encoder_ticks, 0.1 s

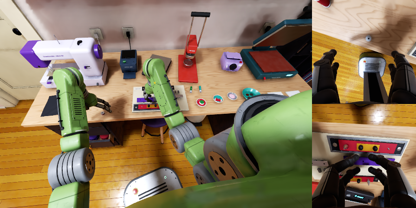R joints -3 -7 58 68 118 148 45, 527 -183 71, 11 -2 -99, 24 97 1, 21, tips 18 -19 147, 18 18 146, -18 18 146, -18 -18 146. L joints -6 -5 79 37 123 145 -141, 535 146 95, 0 0 -100, 0 -100 0, 126, tips 18 74 147, 18 -74 147, -18 -74 147, -18 74 147. Torso joints 623. Camera 99 -26 697, 51 -21 -84, -37 -93 0
2018,1971,2704,2826,3391,3735,2563,21,18,-19,147,18,18,146,-18,18,146,-18,-18,146,1975,1997,2946,2466,3442,3693,444,126,18,74,147,18,-74,147,-18,-74,147,-18,74,147,623

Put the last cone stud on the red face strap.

2072,1973,2734,2773,3477,3681,2262,22,18,-19,147,18,19,146,-18,18,146,-18,-18,147,1975,1997,2946,2466,3442,3693,444,126,18,74,147,18,-74,147,-18,-74,147,-18,74,147,623
